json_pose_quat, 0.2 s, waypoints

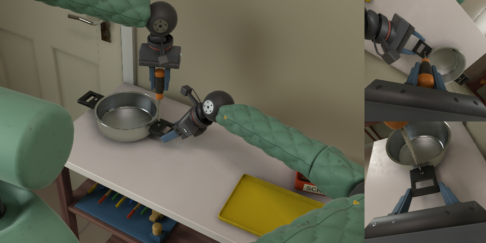R 754 107 46, -2 69 -73, 100 3 0, 66. L 753 152 200, 1 0 -100, -43 90 0, 28. Base. Camera -202 -455 972, 68 38 -62, 51 -86 4
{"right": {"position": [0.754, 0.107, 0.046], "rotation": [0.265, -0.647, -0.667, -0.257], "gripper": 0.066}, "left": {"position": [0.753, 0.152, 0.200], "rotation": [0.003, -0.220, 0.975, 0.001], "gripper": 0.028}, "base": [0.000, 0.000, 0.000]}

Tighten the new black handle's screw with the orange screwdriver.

{"right": {"rotation": [0.264, -0.648, -0.667, -0.256], "gripper": 0.056}, "left": {"position": [0.753, 0.153, 0.194], "rotation": [0.003, 0.031, 1.000, 0.000], "gripper": 0.000}}
